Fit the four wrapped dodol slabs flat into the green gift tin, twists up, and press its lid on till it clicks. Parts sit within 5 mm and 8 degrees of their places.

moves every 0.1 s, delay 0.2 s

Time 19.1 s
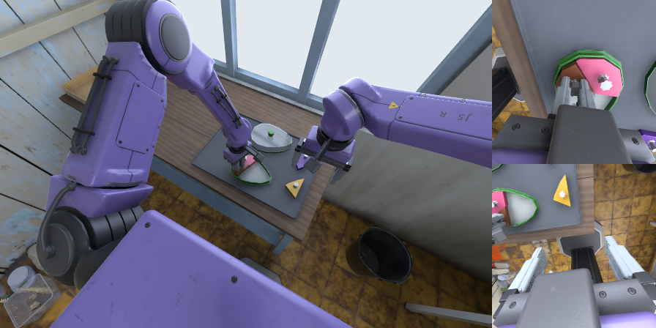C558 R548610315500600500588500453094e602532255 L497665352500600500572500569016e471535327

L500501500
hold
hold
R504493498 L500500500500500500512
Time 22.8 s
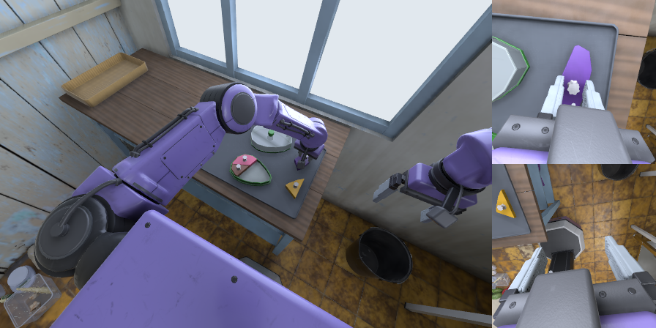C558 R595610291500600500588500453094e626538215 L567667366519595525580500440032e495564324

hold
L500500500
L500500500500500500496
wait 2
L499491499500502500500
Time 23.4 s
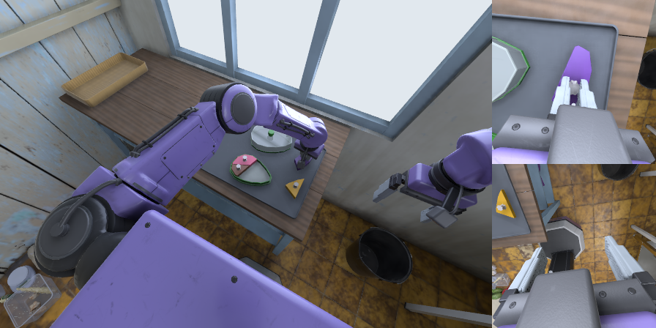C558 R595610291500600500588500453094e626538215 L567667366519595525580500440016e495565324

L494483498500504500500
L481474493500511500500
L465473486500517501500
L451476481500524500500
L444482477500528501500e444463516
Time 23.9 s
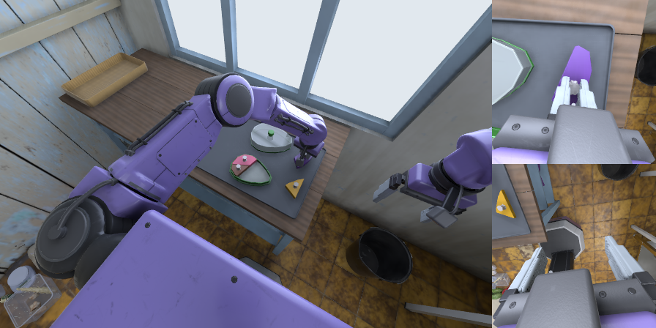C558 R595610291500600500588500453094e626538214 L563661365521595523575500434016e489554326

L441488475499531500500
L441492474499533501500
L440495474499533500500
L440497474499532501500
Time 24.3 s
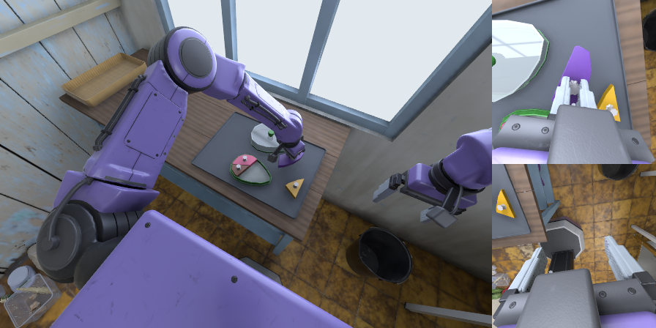C558 R595610291500600500588500453094e626538215 L544655357527595516549500413016e468543332

L441499474499529500500
L445501476500525500500e435508499
L456504481500519500500
L470506487500512501500
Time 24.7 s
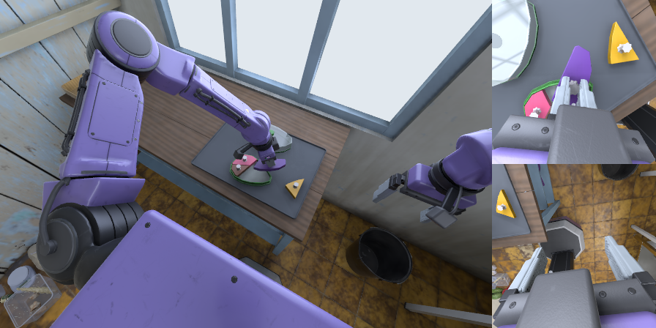C558 R595610291500600500588500453094e626538215 L523653348531595504512500401016e444543333

L484506493500506501500
hold
hold
hold
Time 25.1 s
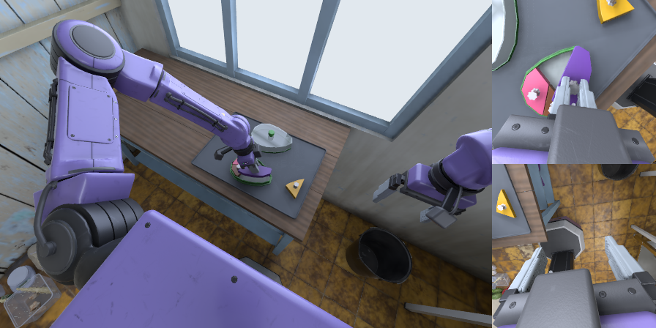C558 R595610291500600500588500453094e626538215 L512655344531595500498500400016e436545332

hold
L500506499
L502513499499500500500
L502517499
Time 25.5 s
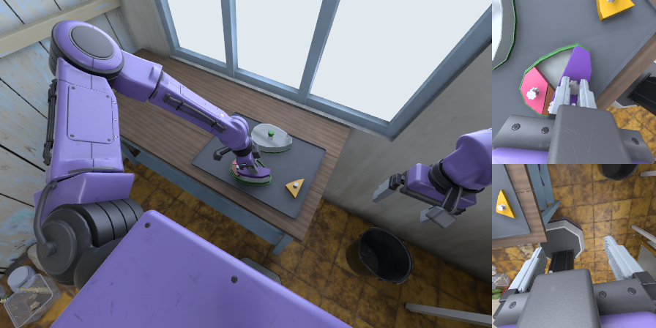C558 R595610291500600500588500453094e626538215 L512655344531595500498500400016e436545332

L501516499
L500514500
L499512500
L499511499
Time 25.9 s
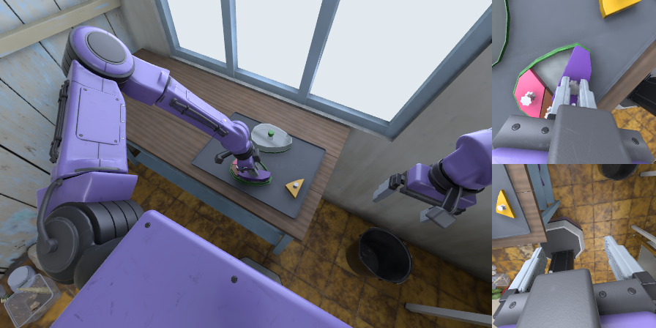C558 R595610291500600500588500453094e626538214 L513662343531595499498499400016e439548334

L500509499
L500506499
L500503500500499500500
Le498502500
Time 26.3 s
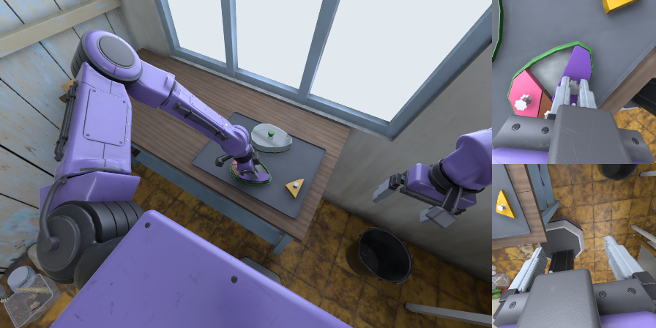C558 R595610291500600500588500453094e626538215 L513665343531595499498500400016e441550335

hold
hold
hold
L500500499500500500512
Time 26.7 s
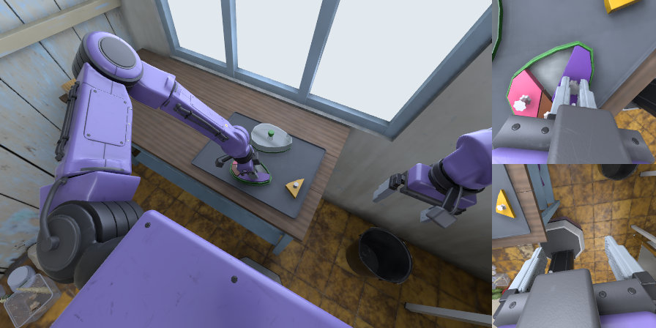C558 R595610291500600500588500453094e626538215 L513665343531595499499500400016e441550335

hold
hold
hold
L500499500
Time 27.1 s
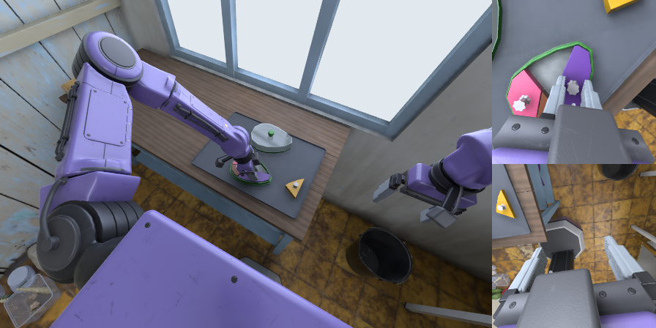C558 R595610291500600500588500453094e626538215 L513665343531595499499500400028e441550335

L503491500500496501500
L508481498500491503510
L525475494499479507500
L543476490498466510529e568466488
L558482486496455513500e587476483
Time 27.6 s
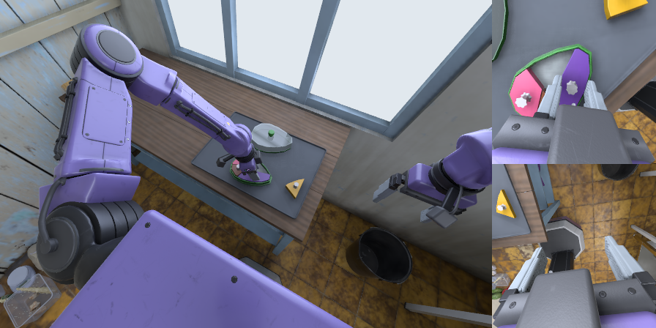C558 R595610291500600500588500453094e626538214 L514661343529596501506500400038e443547334

L563488483494449514509e587490479
L564494481492449513500e578505478
L561498480491454511500e566517480
L550503483493465507500e548522485
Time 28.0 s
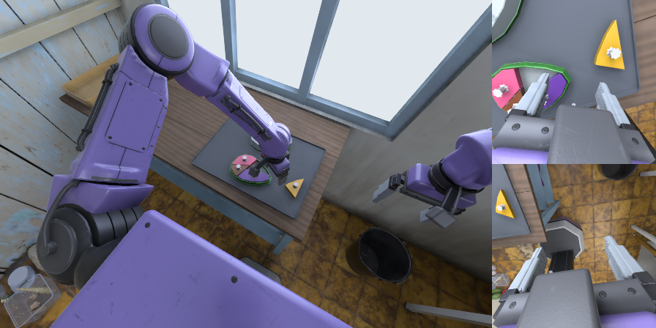C558 R595610291500600500588500453094e626538215 L534656338510599507557500418076e469538329

L535506487495478504500
L518506493497489501500
L507503497
hold
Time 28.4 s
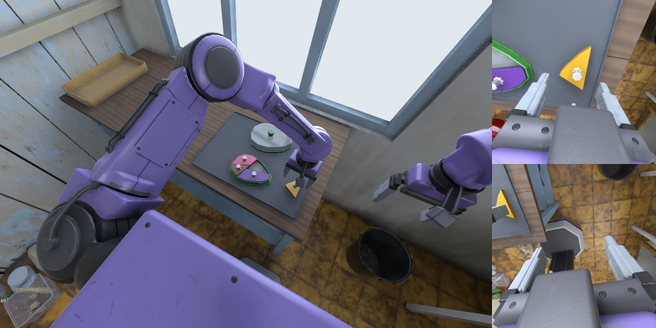C558 R595610291500600500588500453094e626538215 L551657332499600500585501448076e490545323

hold
hold
L499509501501500500482
L498518501501500500464
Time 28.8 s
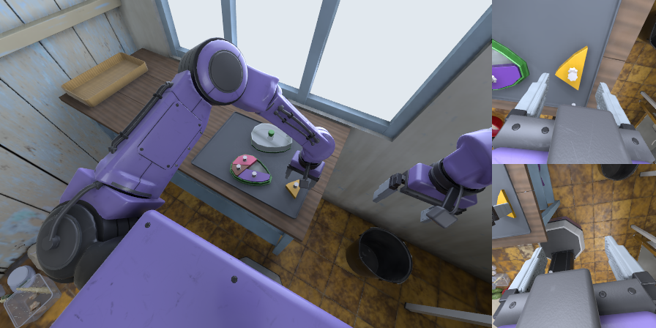C558 R595610291500600500588500453094e626538215 L552657332500600500586500449076e490546323

L498525501
L499524501500500500491
L499519500
L500512500
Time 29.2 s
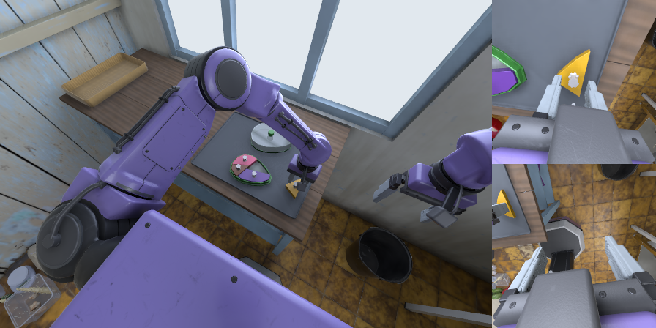C558 R595610291500600500588500453094e626538215 L551664332500600500586500449031e493550323

L500506500
L500502500
hold
L500500500500500499481
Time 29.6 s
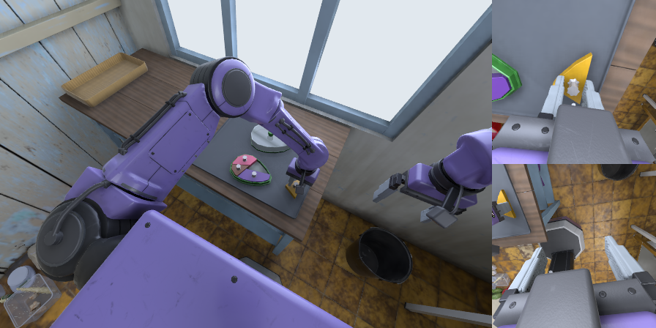C558 R595610291500600500588500453094e626538215 L551667332500600500586500449031e494552323

hold
hold
hold
hold
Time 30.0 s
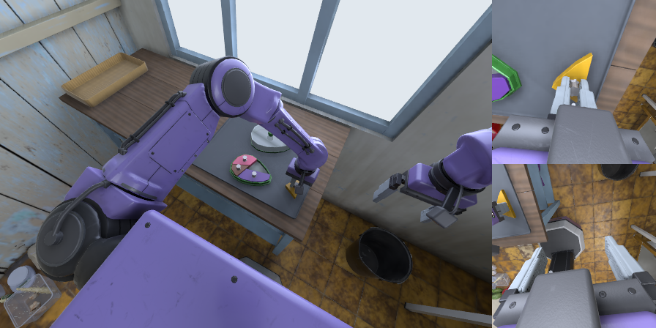C558 R595610291500600500588500453094e626538215 L551667332501600500586500449016e493552323

L500500500500500500496
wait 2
L499491501500504500500
L496482502500509500500
L487471508500521500500
L475466514500532501500e463481516
L464469522500543501500e451486521
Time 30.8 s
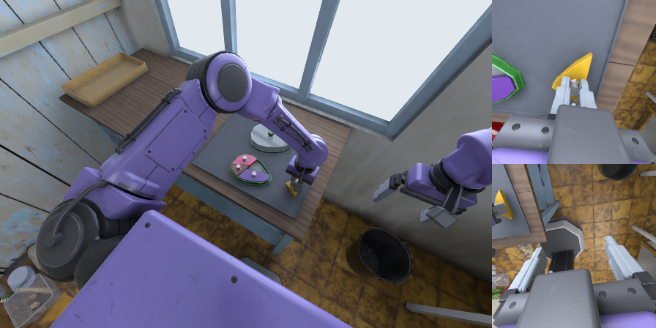C558 R595610291500600500588500453094e626538215 L550662333501600500580500440016e490549324

L456477526500550501500e444494523
R499500500 L452487529500553500500
L451493529500553500500
L451500529500550501500
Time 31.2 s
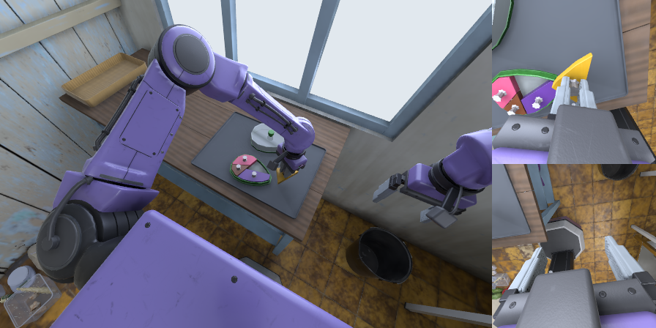C558 R595610291500600500588500453094e626538214 L536653342501600500534500406016e471545331

L453504527500545501500e451514510
L463508521500534501500e463515507
L476510515500521500500e476515505
L488508507500510500500e491507502
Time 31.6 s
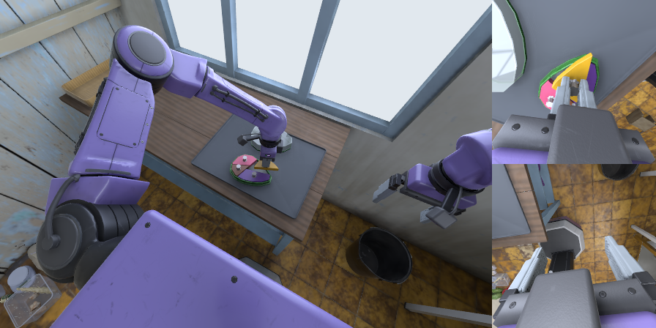C558 R595610290500600500588500453094e626538214 L519654352501600500478500402016e453549336

Le497504501
hold
hold
hold
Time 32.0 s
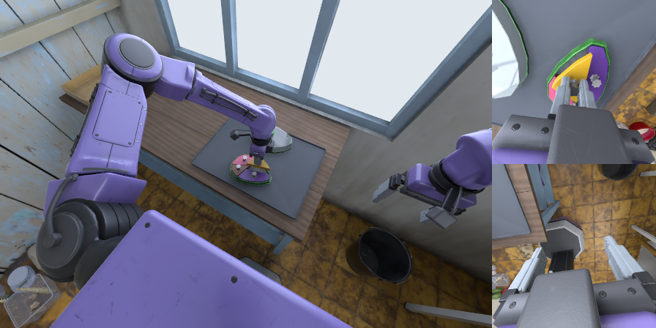C558 R595610290500600500588500453094e626538214 L516656353500600500470500405016e450552336

L500506500
L500513500
L500517499
L500517499
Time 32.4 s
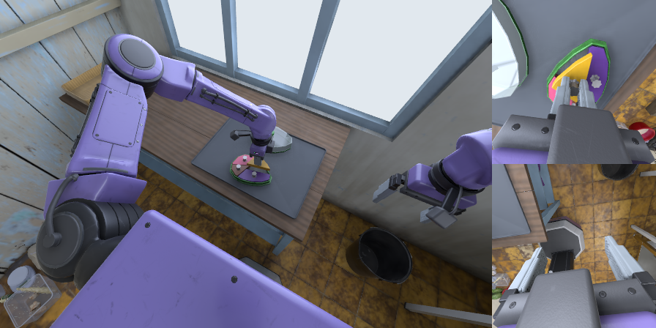C558 R595610290500600500588500453094e626538215 L516658353500600500470500405016e451553336

L500514500
L500513500
L500510500
L500509499
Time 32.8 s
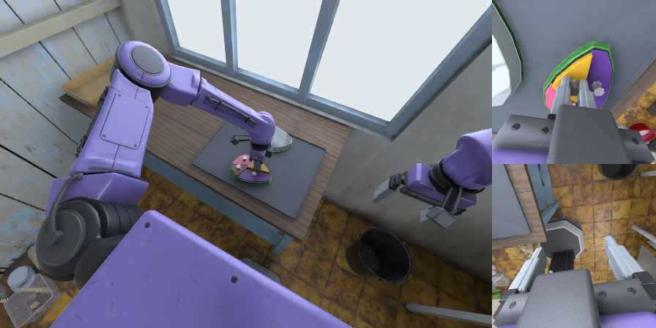C558 R595610290500600500588500453094e626538214 L516664353500600500470500405016e453555337

hold
L500503500
hold
hold
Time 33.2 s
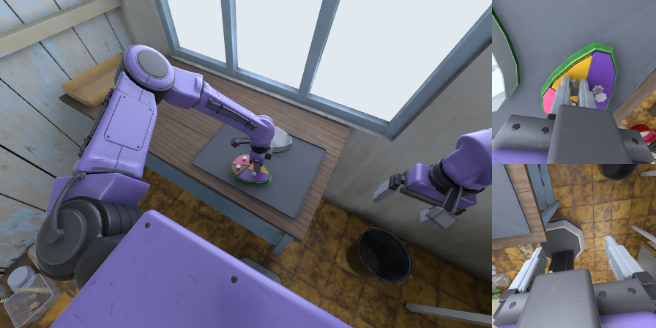C558 R595610290500600500588500453094e626538214 L516666353500600500470500405016e454557337

L500500500
hold
hold
L500500500500500500512
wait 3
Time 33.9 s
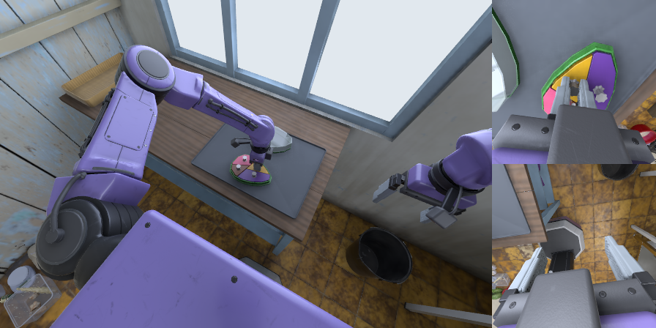C558 R595610290500600500588500453094e626538214 L516666353500600500470500405028e454557337

L500495500
L500487500
L501474502500497499504e490488498
L502460504499491498500e485481496
L507455516499480496518e486481495
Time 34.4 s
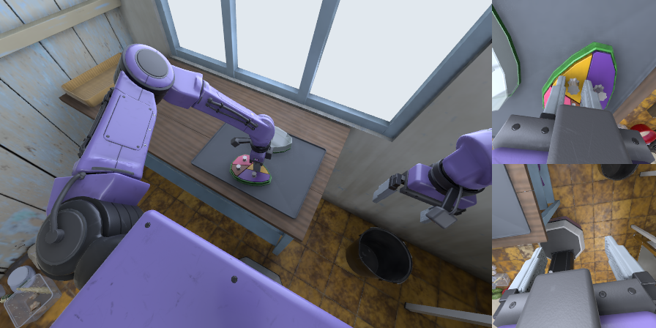C558 R595610290500600500588500453094e626538214 L516664353501600500470500405032e453555337

L514462533499469493500
L521476549500461491512
L525489559501456490500
L526498561502456490500
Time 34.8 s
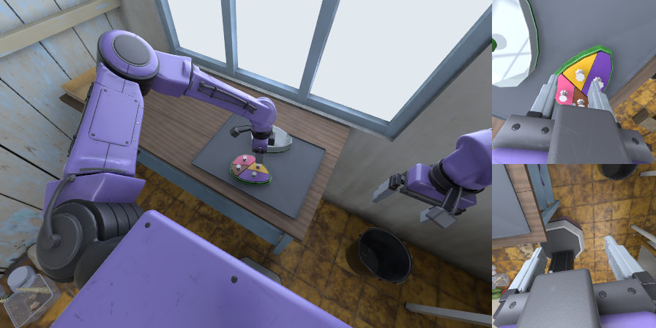C558 R595610291500600500588500453094e626538215 L519651359505600500490500400050e450550336

L525504560503459491500e528518503
L520508551504467493500e526520502
L514511538504477495500
L509510523503487497500
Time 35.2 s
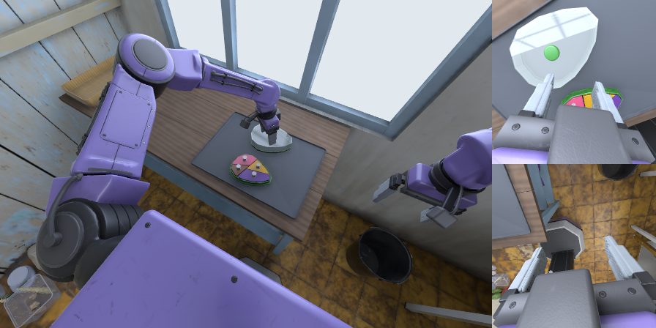C558 R595610290500600500588500453094e626538214 L527648379515599507542499409062e457552336

hold
hold
hold
hold
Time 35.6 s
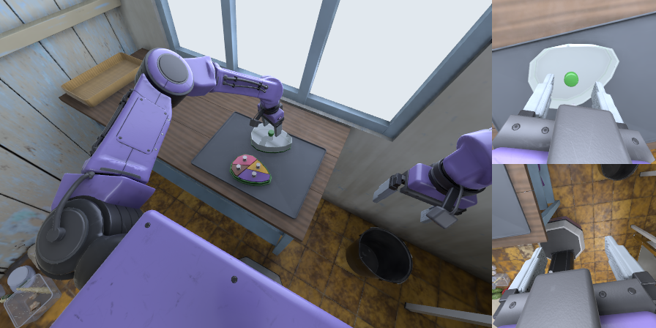C558 R595610290500600500588500453094e626538214 L531651390518598513561500421062e464558336

L499508502500500500492
L499516503500500500484
L499522503
L500522502501501500492
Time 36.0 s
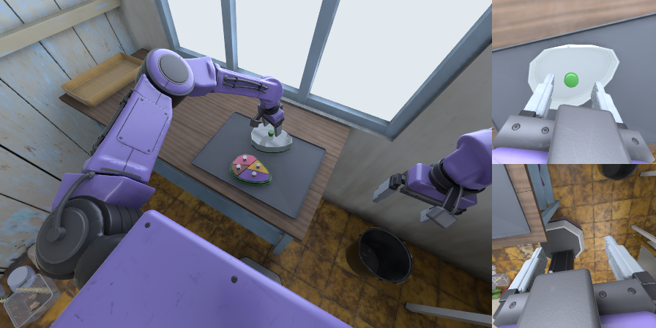C558 R595610291500600500588500453094e626538215 L531652390518597514561500421054e464558337

L500516501
L500510500
L500504500
hold
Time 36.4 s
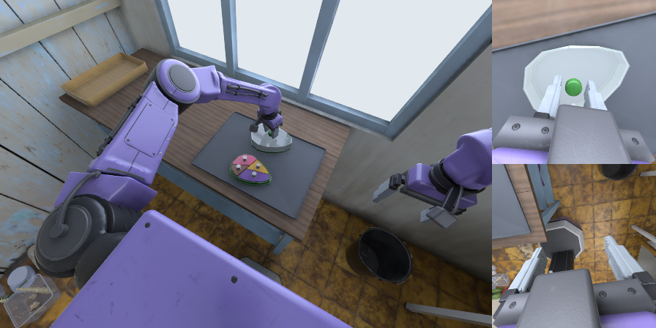C558 R595610290500600500588500453094e626538214 L531659391518597514560500420038e466563337

L500501500
L500500500500500500475
hold
hold
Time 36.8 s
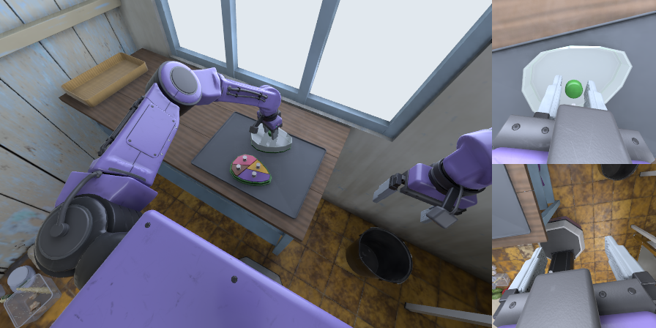C558 R595610290500600500588500453094e626538214 L531660391518597514560501420035e466564337

hold
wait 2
L499490498
L497480495500501500500
L491467484500503500500
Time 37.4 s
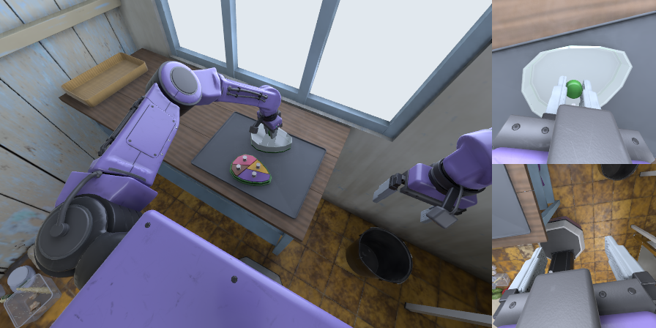C558 R595610290500600500588500453094e626538214 L531660391518597514560501420024e466563337

L483462471499505500500e466462498
L475465457499507500500
L469473448499509500500
L467483442499509500500
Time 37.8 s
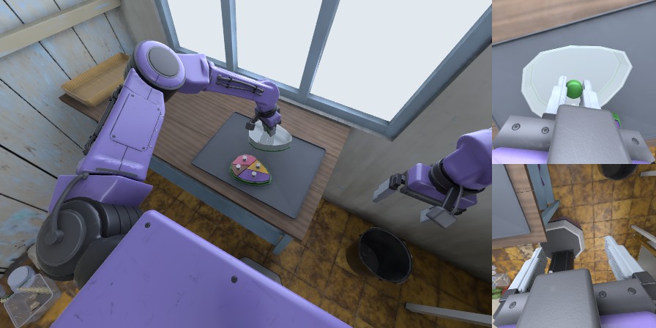C558 R595610290500600500588500453094e626538214 L527649384518597514557501418024e460554336

L466490441499509500500e459471486
L467497441499508501500e464478486
L469504445499507501500e469485488
L477512460499505501500
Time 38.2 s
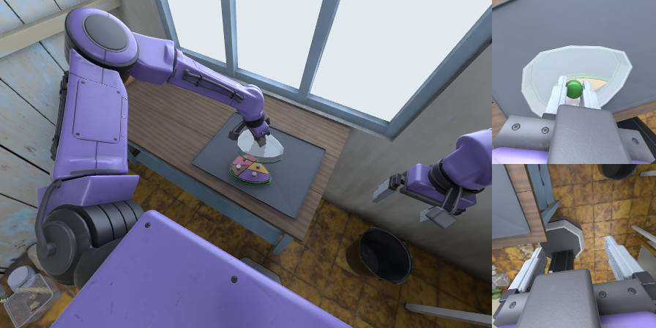C558 R595610290500600500588500453094e626538215 L514643362521597511547500412024e441539331

L487518478
L496515493
L499509498
hold
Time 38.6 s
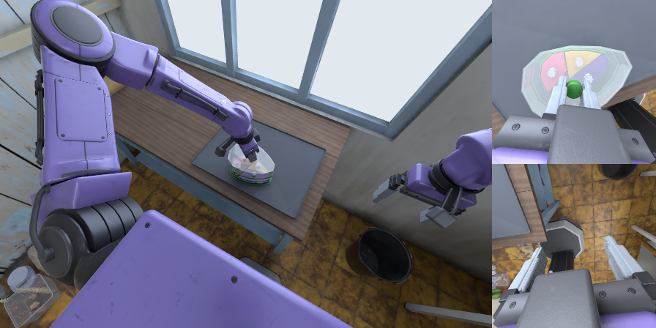C558 R595610290500600500588500453094e626538215 L509648352520597510543500410024e438538330

hold
hold
L500499500
hold
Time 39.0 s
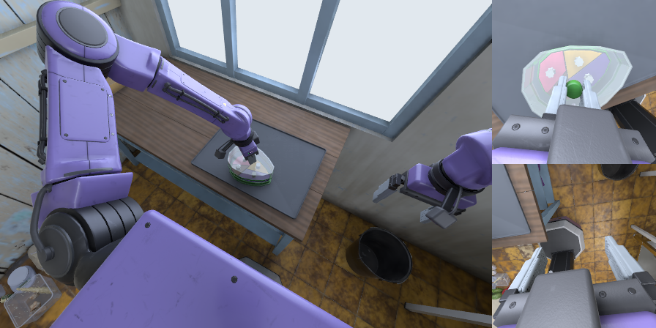C558 R595610291500600500588500453094e626538215 L509649352520597510543500410024e438538330

L501503500
L501509500
L500514500501501500500
L500516501
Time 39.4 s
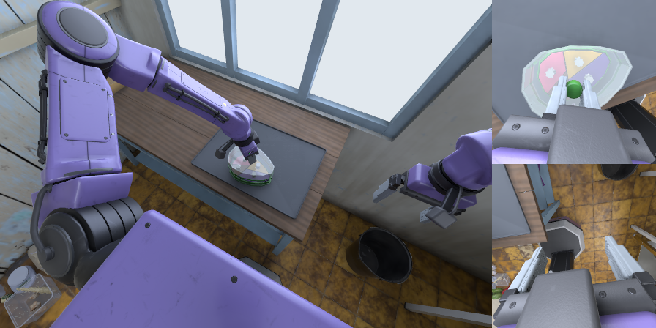C558 R595610290500600500588500453094e626538215 L509650352520598510543500410024e439539330

L500516500
L500514500
L500512499
L500510500
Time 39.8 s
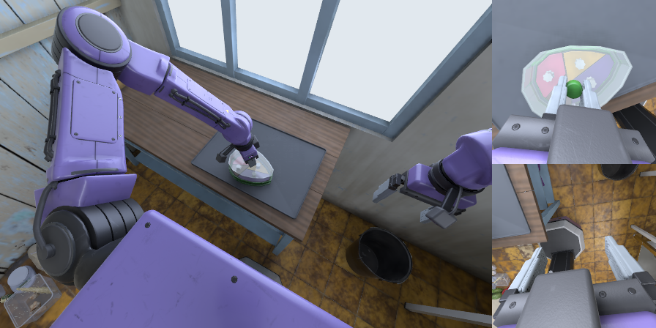C558 R595610290500600500588500453094e626538214 L509655352520597510542501409024e442540331

L500507500
L500505500
hold
hold
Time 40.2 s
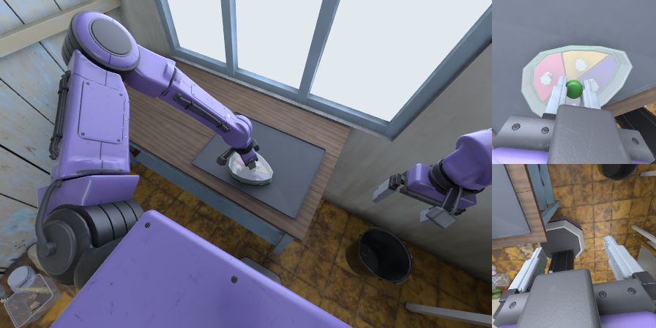C558 R595610290500600500588500453094e626538214 L509659352520597510542501409024e444542333

hold
L500505500
L500509500e502507503
L500512500
L500515500
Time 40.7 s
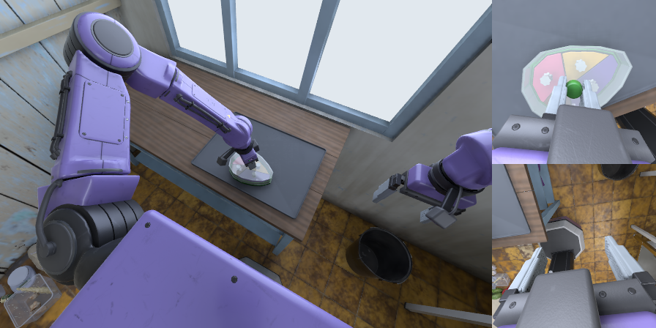C558 R595610291500600500588500453094e626538215 L509659352520597510542501409024e444543333

hold
hold
hold
hold
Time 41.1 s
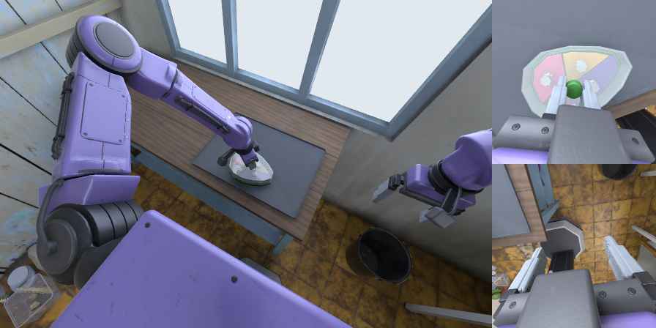C558 R595610291500600501588500453094e627538216 L509660353521597511542502409024e445544334

hold
L499507499
L499502499498500501520
L499500499
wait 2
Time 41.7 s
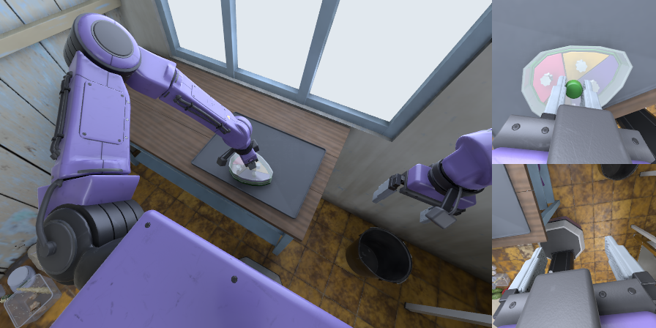C558 R595610290500600500588500453094e626538214 L508659352520597510542501409044e443543333

L500498499
L499489500
L496479502499500502500
L483466509498499506500e476486490
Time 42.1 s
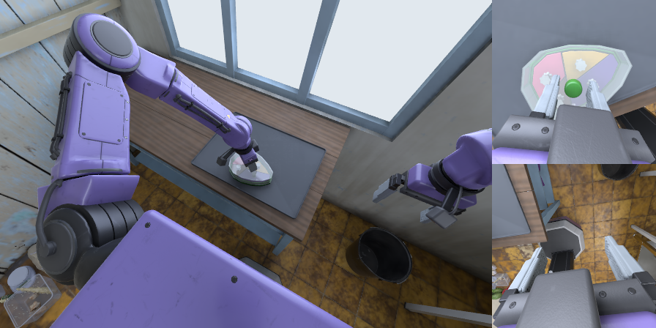C558 R595610291500600500588500453094e626538215 L509659352520597510542500409044e443543333

L469458515496499510500e468487487
L457454519494500512500
L454455520493500513500
L463462516494500511500
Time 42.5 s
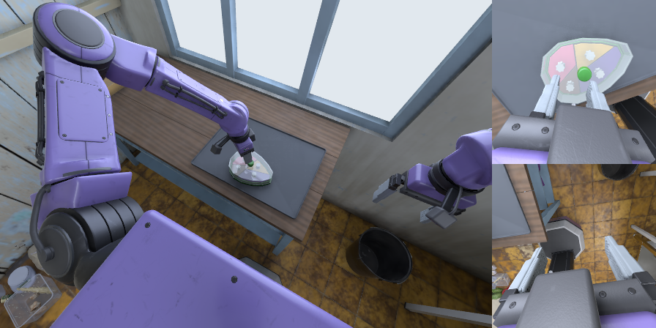C558 R595610291500600500588500453094e626538215 L500645356511599506543501410044e433538328

L476469511496500508500
L488482505
hold
L498499500499500501500
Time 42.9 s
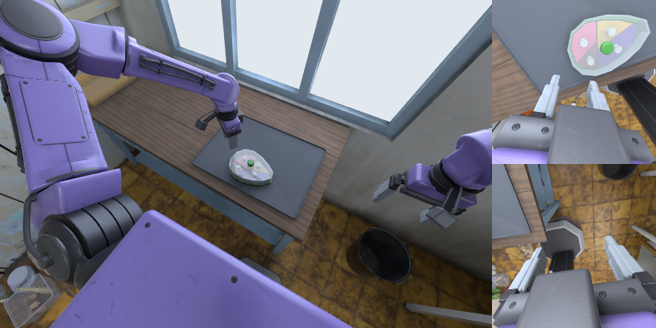C558 R595610290500600500588500453094e626538214 L490634360501600501542500409044e428534325

hold
hold
hold
hold
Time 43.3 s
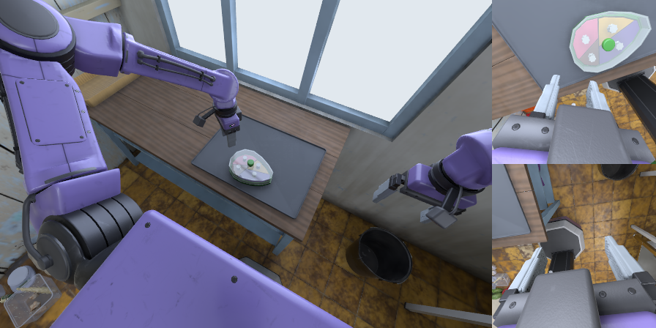C558 R595610290500600500588500453094e626538214 L489633360500600500542500409044e428533324

hold
hold
hold
hold
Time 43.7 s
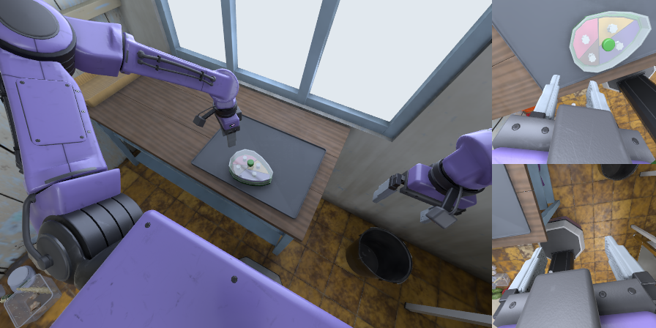C558 R595610290500600500588500453094e626538215 L489633361500600500542500409044e428533324

hold
hold
hold
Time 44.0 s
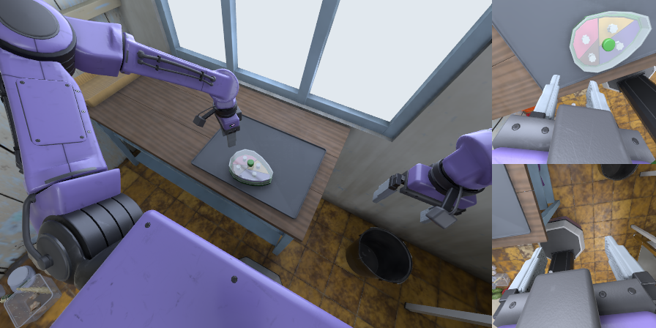C558 R595610290500600500588500453094e626538214 L489633361500600500542500409044e428533324

hold
hold
hold
hold
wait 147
done
